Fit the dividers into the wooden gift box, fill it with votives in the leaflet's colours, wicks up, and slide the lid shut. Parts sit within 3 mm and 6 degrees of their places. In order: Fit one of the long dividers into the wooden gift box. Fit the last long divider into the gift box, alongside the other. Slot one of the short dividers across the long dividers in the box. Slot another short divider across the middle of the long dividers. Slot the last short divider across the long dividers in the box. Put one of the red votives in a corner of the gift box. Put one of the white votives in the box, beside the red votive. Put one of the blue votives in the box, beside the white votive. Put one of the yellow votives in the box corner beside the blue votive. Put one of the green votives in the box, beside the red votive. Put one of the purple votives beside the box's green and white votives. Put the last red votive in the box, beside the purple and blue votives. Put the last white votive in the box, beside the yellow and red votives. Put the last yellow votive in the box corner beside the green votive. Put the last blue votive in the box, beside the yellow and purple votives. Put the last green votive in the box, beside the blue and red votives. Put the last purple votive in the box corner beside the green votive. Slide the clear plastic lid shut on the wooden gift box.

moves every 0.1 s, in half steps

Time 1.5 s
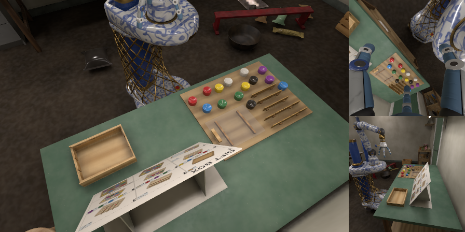C558 R486601414500600500565500576142t500418647i571541647m429541647e463523491

hold
R500494500
R500480500e500482500
R500468500e502464499
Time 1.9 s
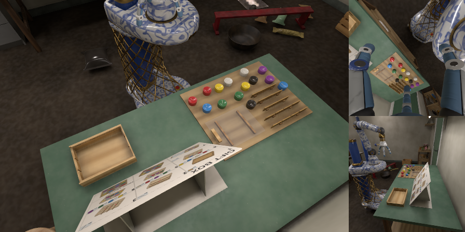C558 R486598414500600500564500576142t500418647i571541647m429541647e463522491

R500466500e501460498
R500474500e500472500
hold
hold
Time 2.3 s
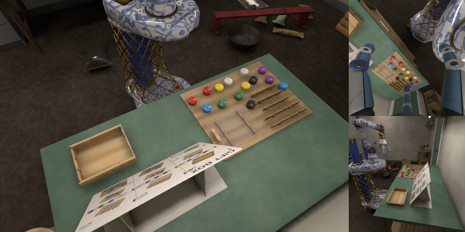C558 R486594414500600500565500576142t500418647i571541647m429541647e463515491

hold
hold
hold
B503498495
B511494484
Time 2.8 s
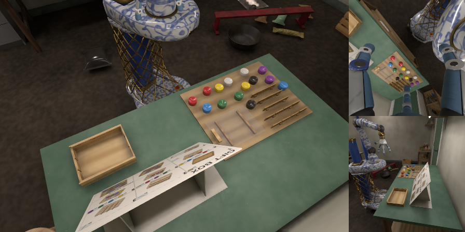C558 R486594414500600499565500576142t500418647i571541647m429541647e463516490

B521489470
B530484457
B536479447
B540476439
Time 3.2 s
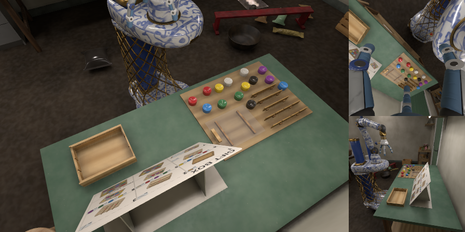C558 R481594400500600499574500568142t500418647i571541647m429541647e467516479

B542475436
B543475436
B540476441
B535480449
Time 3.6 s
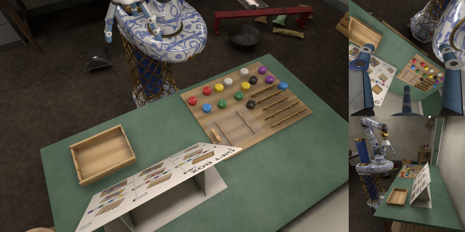C558 R470594381500600500585500553142t500418647i571541647m429541647e471516461

B528484459
B519490473
B509495488
hold
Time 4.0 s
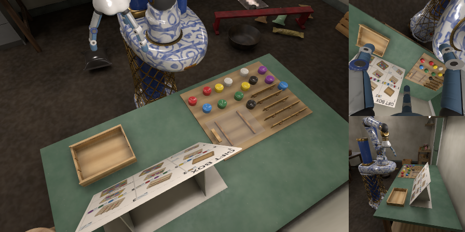C558 R463594372500600500589500546142t500418647i571541647m429541647e471516452

hold
hold
hold
hold
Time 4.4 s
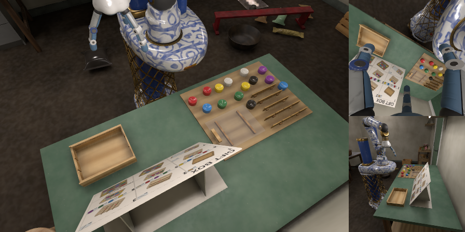C558 R463594372500600500589500546142t500418647i571541647m429541647e471516452

R511500495500506500500t500502500i498499500m502499500
R526500489500512500500t500508500i493496500m507496500
R543498482500516500500t500512500i490494500m510494500
R560498475500520500500t500511500i491495500m509495500
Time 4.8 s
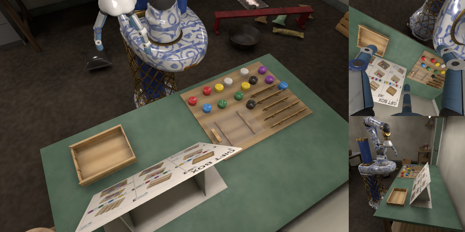C558 R468594371500600500592500539132t500425647i564537647m436537647e473515451

R576500468500522500500t500509500i491495500m509495500
R592500464500522500500t500506500i491495500m509495500
R599498462499522498500t500505500i491495500m509495500
R601498462499522498500t500505500i491495500m509495500
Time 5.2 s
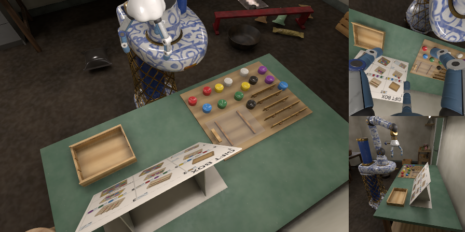C558 R487594364499600500597501523109t500435647i554531647m446531647e479513443

R600498464499522498500t500506500i491495500m509495500
R602500465498522499500t500507500i491494500m509495500
R604500469498522499500t500508500i490494500m510494500
R605498473499522498500t500508500i490494500m510494500
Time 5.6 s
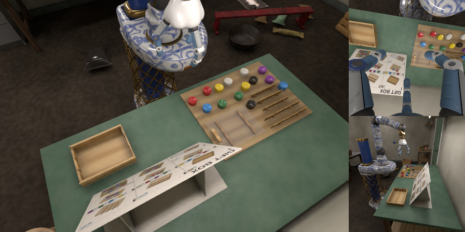C558 R509594357499600500600501507088t500443647i543525647m457525647e488512434

R605498475499522498500t500508500i490494500m510494500
R606500479499522498500t500508500i489494500m510494500
R607504483498522499500t500509500i489494500m511494500
R606506487498522499500t500511500i489494500m511494500
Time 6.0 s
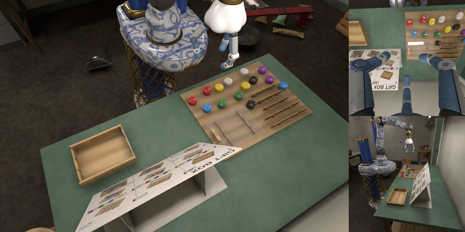C558 R531594353499600500599501490064t500453647i531518647m468518647e499513425

R607506491499522498500t500512500i489493500m511493500
R607510495499522498500t500513499i489493499m511493499
R606514500499522498500t500513499i493496499m510494499
R607516504497520497500t500513500i494497500m506497500
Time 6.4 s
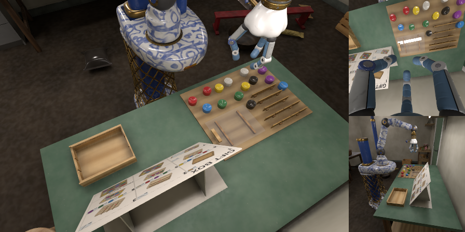C558 R554597352499600501596501474035t500468646i519511647m481511647e510517418

R606520508497520497500t500512500i496498500m504498500
R605524510499522498500t500503500i498499500e565526486
R603530513499522498500t500508497i487493494m512493494
R602536515498522499500t500502500i499500500m501500500
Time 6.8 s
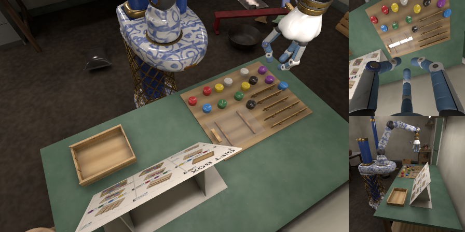C558 R577602355499600500591501459021t500478646i515509646m486508646e524523415

R597540519498522499500t500504499i495497498m505497498
R595546521499522498500t500511496i489493494m511494494
R591554521499522498500t500501501i504502502m496502502
R586560520499522496500
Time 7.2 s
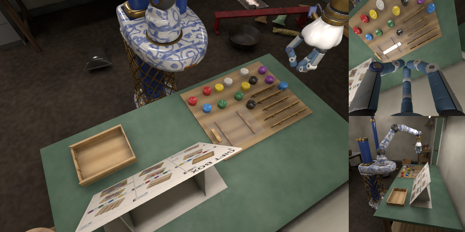C558 R597612360499600500583501444003t500487643i507503643m493503643e538532412

R578566520497522497500t500495503
R572574520498522499500
R565584517499522498500
R556590516499520498500
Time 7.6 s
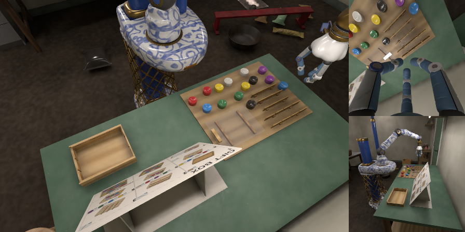C558 R613628364499600500572501431019t500482646i515509647m485509647e550543411

R545594512499520496500
R536598511499522496500
R524596506498522499500
R517588502498522499500
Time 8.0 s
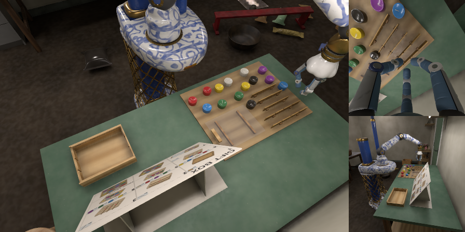C558 R621649367499600500560501420019t500482647i516509647m485509647e559555410

R508570500499522498500
R504554499499520498500e516530504
R500534500499516498500
R500518500499510498500
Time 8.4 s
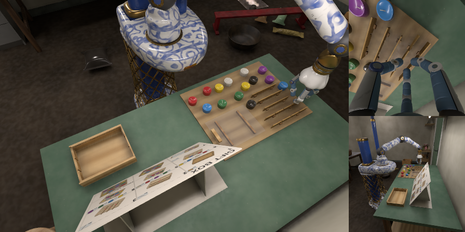C558 R622661367500600500547500412019t500482647i516509647m485509647e563562411

hold
R499502498
R500500500
hold
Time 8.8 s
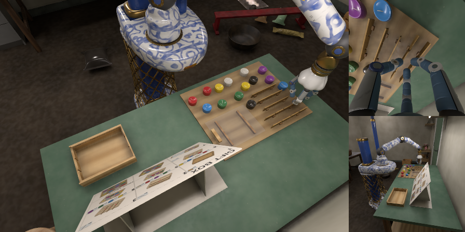C558 R622662367500600500546500411019t500482647i516509647m485509647e563563411

R498504501
R492522494
R487544489
R489556491
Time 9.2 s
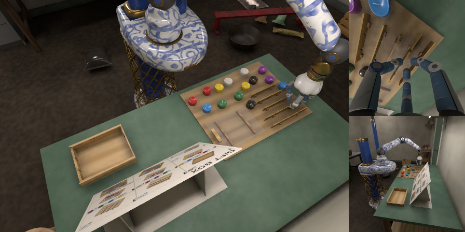C558 R620668366500600500546500411019t500482647i516509647m485509647e563565409

R495554497
R500540500
R498526501
hold
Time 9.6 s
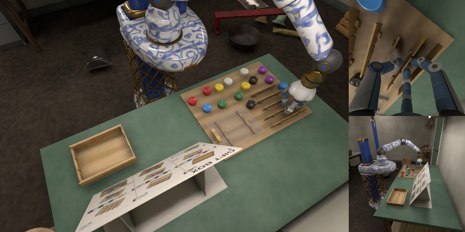C558 R620676366500600500546500411019t500482647i516509647m485509647e565570408

R500502500
hold
R500500500
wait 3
R498498499
hold
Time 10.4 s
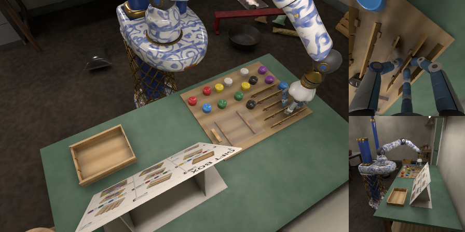C558 R620676365500600500546500411019t500482647i516509647m485509647e565570408

hold
R500500500
hold
Rt500505500i495497500m505497500
R500500500
Rt500505500i495497499m505497499
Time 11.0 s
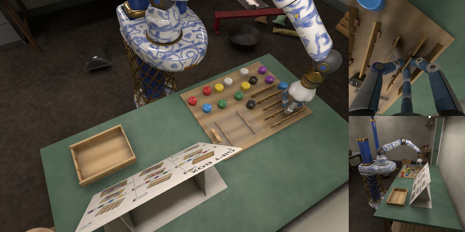C558 R620676365500600500546500411011t500486647i512507647m488507647e565570408

Rt500505500i494497499m506497499
Rt500505500i495497500m505497500
Rt500505500
Rt500499500i495497500m499500500
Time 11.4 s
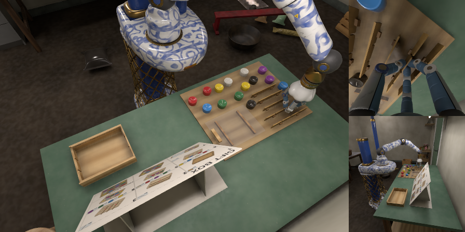C558 R620676365500600500546500411004t500489648i508505648m492505648e565570408

Rt500506497i493496496m507496496
Rt500516491i482489487m519488487
Rt500525484i473483475m529483476
R500492500t500526482i471482472m530482472
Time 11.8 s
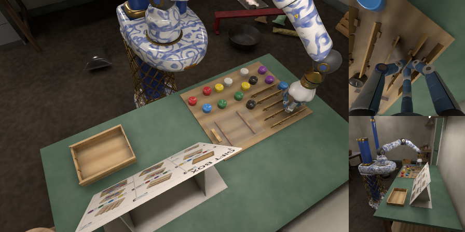C558 R620676365500600500546500411000t500491646i505504646m494504646e565570408

R500480500t500526483
R491464498m529483473
R478454494i472483474m529483474
R453454486
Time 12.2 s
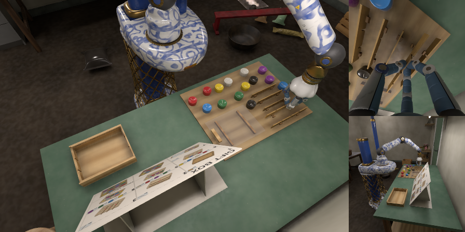C558 R616669365501600500546499411000t500491646i505504646m495504646e563564408

R423466478
R401476473501502502500
R393482472
R390488470
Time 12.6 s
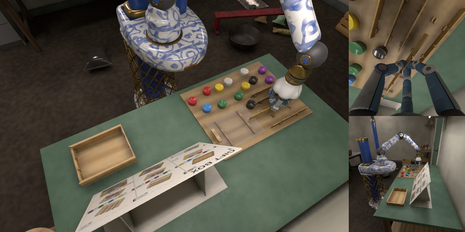C558 R596664359501600499545499411000t500491646i505504646m495504646e554551406

R390490470e456458483
R392492470e458464483
R393494472e455468479
R390494470e454470475
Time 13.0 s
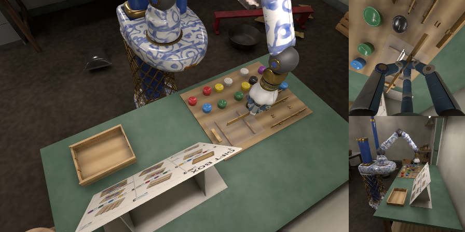C558 R573662352501600499545499411000t500491646i505504646m495504646e544542402

R390496470
R391496472
R393496472
R393496472502500501500
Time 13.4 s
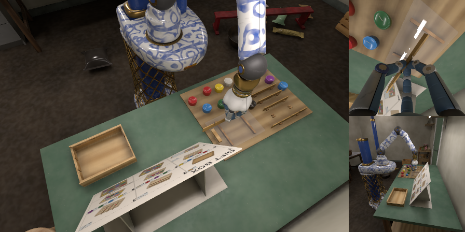C558 R550661345501600499545499411000t500491646i505504646m495504646e533536396

R392498470
R390498470
R391498472
R393498472
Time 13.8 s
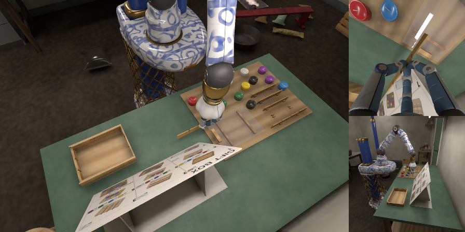C558 R526661338500600500546500411000t500491646i505504646m495504646e521534389

R393498472
R391498472
R391500472
R393500472e454508475
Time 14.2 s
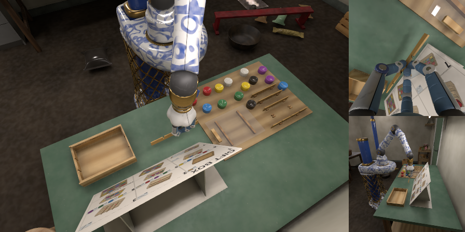C558 R503661332501600500545500411000t500491646i505504646m495504646e508534384

R393500472
R393500472
R392500470
R392500470
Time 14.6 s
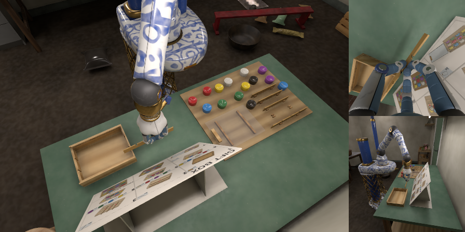C558 R480661325501600500546500411000t500491646i505504646m495504646e497537378

R393502472
R393502472
R391504472
R397506473501500502500
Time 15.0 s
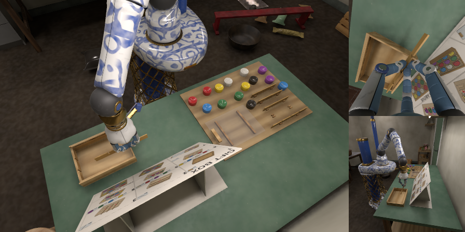C558 R457662318501600500545500411000t500491646i505504646m495504646e484543373

R406508474
R419508479
R436510485
R458510489
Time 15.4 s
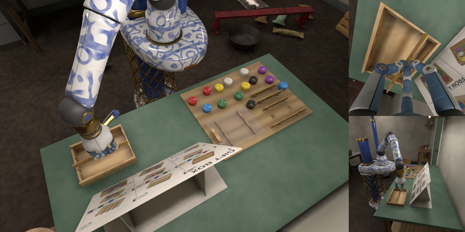C558 R441664314500600500545500411000t500491646i505504646m495504646e475550369

R478510494
R491508498
hold
hold
hold
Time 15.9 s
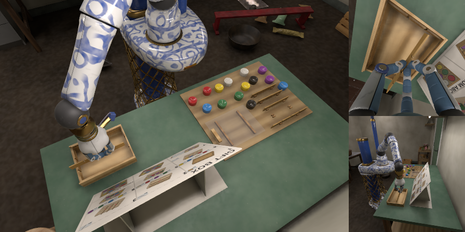C558 R439665313500600500545500411000t500491646i505504646m495504646e473552368

R510508499499500502500
R519518501
R517520502
R509516502
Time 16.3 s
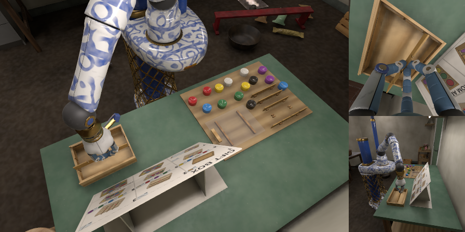C558 R442668313499600499545500411000t500491646i505504646m495504646e474553367

R502510501
R501508502
R500506500
R500504500
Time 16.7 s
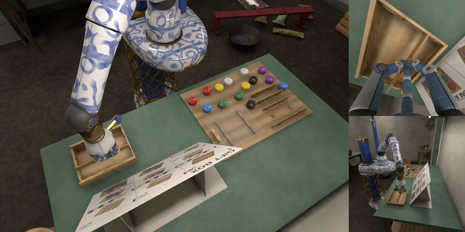C558 R442670313499600499545500411000t500491646i505504646m495504646e474554367

R500504500
R500504500
hold
hold
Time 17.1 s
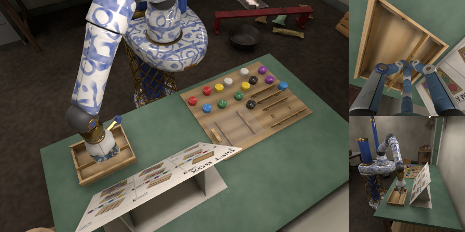C558 R442671313499600499545500411000t500491646i505504646m495504646e474554366

R500500500
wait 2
R500494500
R501490502500498500500
hold
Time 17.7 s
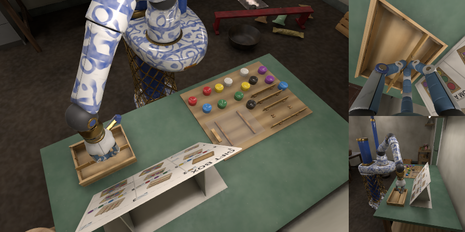C558 R442670314499600499546500411000t500491646i505504646m495504646e474553367

hold
R500502500
R500504500
R500506500
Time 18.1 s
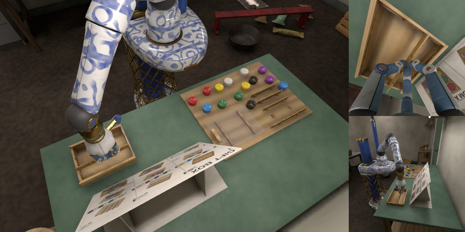C558 R442670314499600500546500411000t500491646i505504646m495504646e474553367

R500506500
hold
hold
hold
R500494500
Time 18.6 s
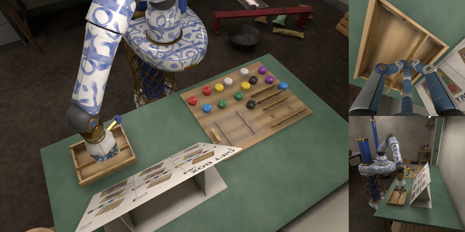C558 R442671314499600499546500411000t500491646i505504646m495504646e474554367

R500490500
R500492500500502500500
R500498500
R500502500
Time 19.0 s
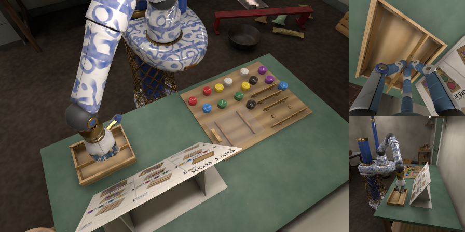C558 R442670314499600499545500411000t500491646i505504646m495504646e474553367

R500506500
R500506500
R500504500
R500502500
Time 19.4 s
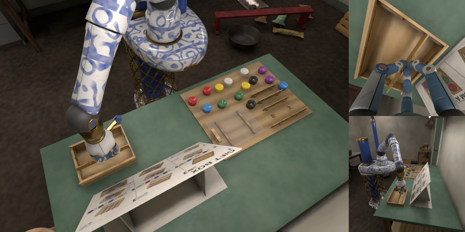C558 R442671314499600500545500411000t500491646i505504646m495504646e474554367

hold
hold
hold
R500506500e505506496
R500514500e505510495
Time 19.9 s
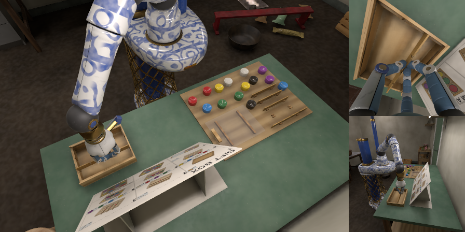C558 R442672314499600500545500411000t500491646i505504646m495504646e474554366

R500522500
R498524501
R501520502
R502512501
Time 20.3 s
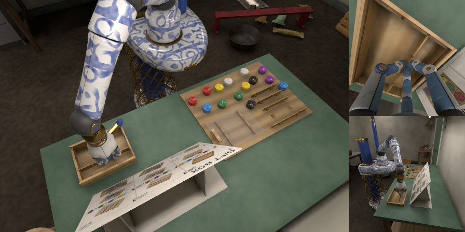C558 R442677314499600500545500411000t500491646i505504646m495504646e474557365

R500506500
hold
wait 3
Rt500519488i477486481m523486481
Rt500507497i492495495m509495495
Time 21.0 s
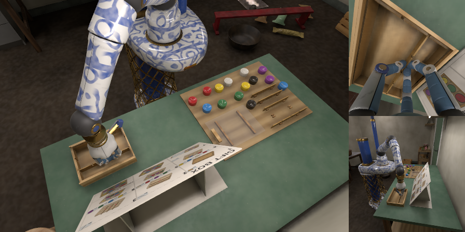C558 R442677314499600499545500411000t500491646i505504646m495504646e473558364

Rt500499500i501500500m499500500
Rt500499500i501501500m499501500
Rt500499499i501501499m499501499
Rt500499499i501501499m498501499
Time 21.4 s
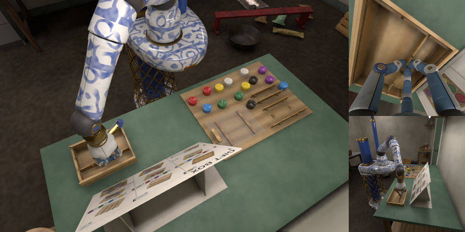C558 R442677314499600499545500411004t500488647i507506646m493506646e473558364

Rt500495500i506503500m495502500
Rt500492500i507503501m493503501
Ri507503501
Rt500498500m495502501
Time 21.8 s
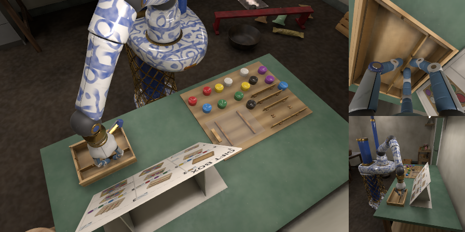C558 R442677314499600499545500411018t500481646i514509647m487508647e474558364

hold
R502500499
R503498497i501500500
R501488498
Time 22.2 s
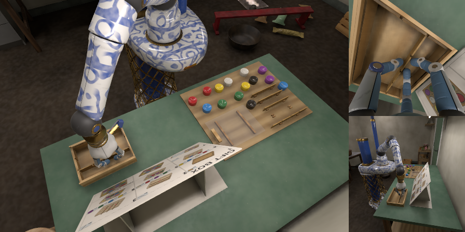C558 R442677313499600500545500411019t500482646i515509647m484509647e474558364

R502474499
R514460505
R531452508
R563458516
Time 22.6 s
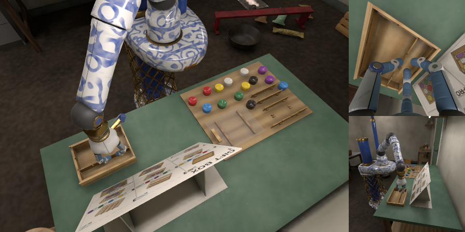C558 R447668314499600499545500411020t500482646i515509647m484509647e477552367

R589470521
R604480525
R607484526
R607488526
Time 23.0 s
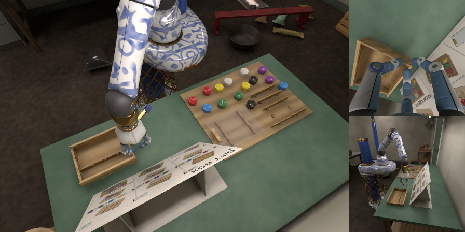C558 R469664320499600499545500411020t500482646i515509647m484509647e489543373

R609492526
R609494526
R609494526501500498500e561482525
R608494524
